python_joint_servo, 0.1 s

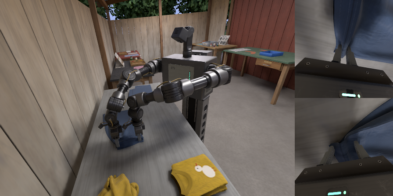R joints 92 -3 -127 44 -64 28 -6, 663 -117 27, 0 1 -100, -53 -85 -1, 62. L joints 91 -11 -114 65 -68 11 136, 540 -41 17, 0 -1 -100, -53 -85 1, 15. Torso joints 697. Base. Camera 949 557 680, -58 -68 -45, -72 68 -9
right.servo_j([1.612, -0.052, -2.220, 0.760, -1.111, 0.489, -0.098])
right.gripper.move(0.062)
left.servo_j([1.593, -0.192, -1.983, 1.138, -1.190, 0.194, 2.376])
left.gripper.move(0.015)
torso.move(0.697)
base.move(0.000, 0.000, 0.000)

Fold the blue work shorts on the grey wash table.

right.servo_j([1.635, -0.047, -2.205, 0.772, -1.136, 0.495, -0.104])
left.servo_j([1.615, -0.189, -1.973, 1.152, -1.207, 0.206, 2.380])
left.gripper.move(0.009)
torso.move(0.682)
